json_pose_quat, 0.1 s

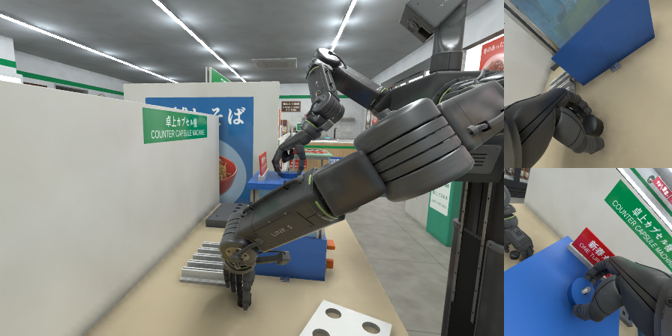R 424 -4 1022, 1 0 -100, 100 3 1, 39, tips 12 13 104, 20 65 105, 5 64 105, -9 36 47, -18 35 43. L 509 219 777, 0 0 -100, -25 97 0, 44, tips 13 -11 105, 17 -68 105, 3 -67 106, -11 -68 102, -23 -69 91. Base. Camera 412 766 1142, 15 -98 -14, -99 -15 1
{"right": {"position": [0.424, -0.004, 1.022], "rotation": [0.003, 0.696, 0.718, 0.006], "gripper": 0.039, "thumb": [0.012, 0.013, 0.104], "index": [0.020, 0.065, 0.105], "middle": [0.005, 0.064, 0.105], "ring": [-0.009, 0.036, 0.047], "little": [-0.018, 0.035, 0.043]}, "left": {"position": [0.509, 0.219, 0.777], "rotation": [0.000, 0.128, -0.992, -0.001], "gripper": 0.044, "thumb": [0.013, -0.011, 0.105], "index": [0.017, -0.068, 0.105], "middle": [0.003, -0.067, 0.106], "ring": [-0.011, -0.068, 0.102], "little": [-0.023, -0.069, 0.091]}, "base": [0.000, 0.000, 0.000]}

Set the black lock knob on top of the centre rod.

{"right": {"position": [0.424, -0.003, 1.020], "rotation": [0.003, 0.697, 0.717, 0.006], "gripper": 0.026, "thumb": [0.012, 0.012, 0.104], "ring": [-0.009, 0.036, 0.046], "little": [-0.018, 0.034, 0.044]}, "left": {"position": [0.509, 0.219, 0.778], "gripper": 0.022, "thumb": [0.013, -0.023, 0.105], "index": [0.017, -0.056, 0.105], "middle": [0.003, -0.054, 0.106], "ring": [-0.011, -0.056, 0.102], "little": [-0.023, -0.055, 0.091]}}
